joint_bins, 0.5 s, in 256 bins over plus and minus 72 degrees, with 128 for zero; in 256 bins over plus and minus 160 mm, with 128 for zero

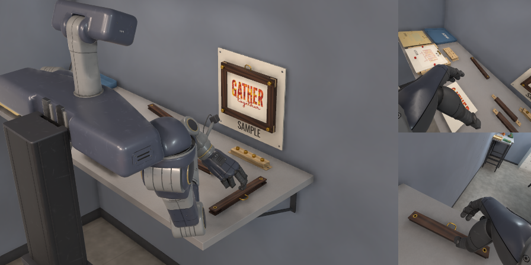R joints -36 36 -12 77 -39 -115 121, 501 -17 1000, 40 5 -92, 10 -99 -1, 44, tips 15 17 124, 24 76 126, 6 77 125, -10 40 66, -21 39 60. L joints 88 34 -22 130 49 -104 60, 355 443 1202, 68 -34 -66, -39 -92 7, 96, tips 15 12 123, 21 -106 124, 4 -106 125, -13 -107 122, -28 -104 102. Torso joints 689. Base. Camera -607 -1063 1964, 60 65 -46, 73 -69 -3

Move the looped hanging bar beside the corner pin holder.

122 131 135 118 126 128 134 118 128 128 128 128 128 128 128 128 128 128 128 128 128 128 128 128 128 128 128 128 128 128 255 128 128 128 128 128 128 128 128 128 128 128 128 128 128 128 128 128 128 128
